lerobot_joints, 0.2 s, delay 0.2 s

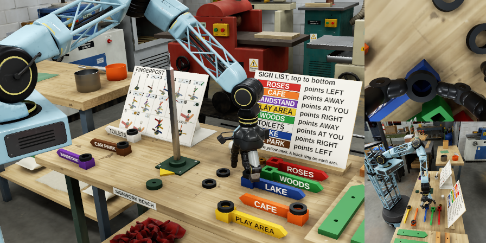R joints -21 70 -46 98 -110 -46 55, 725 -133 38, 0 -1 -100, 42 91 -1, 39, tips 0 -37 159, 30 95 177, 0 25 160, -30 94 176. Torso joints 586. Base. Camera -79 -1100 711, 47 81 -36, 85 -53 -7
{"j1.pos": -21.2, "j2.pos": 70.4, "j3.pos": -45.8, "j4.pos": 97.5, "j5.pos": -110.3, "j6.pos": -45.5, "j7.pos": 55.1, "grip.pos": 26, "thumb_x.pos": 0.0, "thumb_y.pos": -37.2, "thumb_z.pos": 159.2, "index_x.pos": 30.3, "index_y.pos": 94.7, "index_z.pos": 176.5, "middle_x.pos": 0.0, "middle_y.pos": 25.0, "middle_z.pos": 159.5, "ring_x.pos": -30.3, "ring_y.pos": 94.3, "ring_z.pos": 175.9, "t1.pos": 585.5, "forward.pos": 0.0, "left.pos": 0.0, "turn_left.pos": 0.0}

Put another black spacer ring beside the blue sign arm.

{"j1.pos": -21.1, "j2.pos": 70.6, "j3.pos": -45.6, "j4.pos": 97.4, "j5.pos": -110.0, "j6.pos": -45.3, "j7.pos": 54.9, "grip.pos": 27, "thumb_x.pos": 0.0, "thumb_y.pos": -38.7, "thumb_z.pos": 162.0, "index_x.pos": 30.3, "index_y.pos": 94.3, "index_z.pos": 176.7, "middle_x.pos": 0.0, "middle_y.pos": 26.0, "middle_z.pos": 159.5, "ring_x.pos": -30.3, "ring_y.pos": 94.4, "ring_z.pos": 175.8, "t1.pos": 585.6, "forward.pos": 0.0, "left.pos": 0.0, "turn_left.pos": 0.0}
